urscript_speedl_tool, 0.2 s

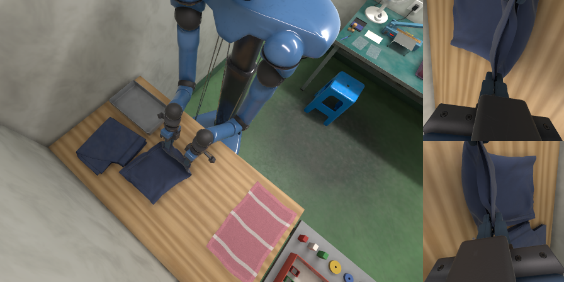R -143 1006 364, -18 91 -38, -58 -40 -71, 10. L -42 1009 275, -34 91 -24, 59 40 71, 6. Base. Camera 1178, 7 93 36, 100 -8 0

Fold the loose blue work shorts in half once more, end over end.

speedl(in_tool([-0.007, 0.154, 0.039, 0.04, 0.00, 0.01]), a=5) # right
rq_move(239) # right
speedl(in_tool([0.001, -0.144, 0.040, -0.04, -0.02, 0.00]), a=5) # left
rq_move(244) # left
set_base([0.000, 0.000, 0.00])
